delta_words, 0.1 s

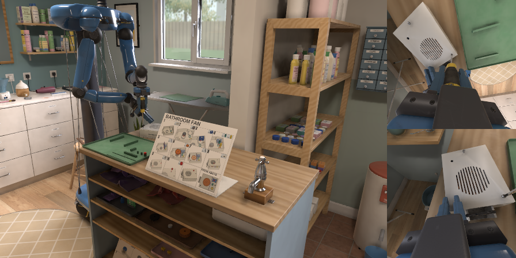R -283 565 1964, 72 66 -23, -31 0 -95, 14. L -320 436 1846, 0 100 0, -89 0 -46, 33. Base. Camera 639, 1 30 95, 100 -2 0

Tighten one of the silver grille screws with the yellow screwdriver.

R left 1 down 4 near 1 tipleft 1 L right 1 up 1 ccw 27 close 33 B500500500
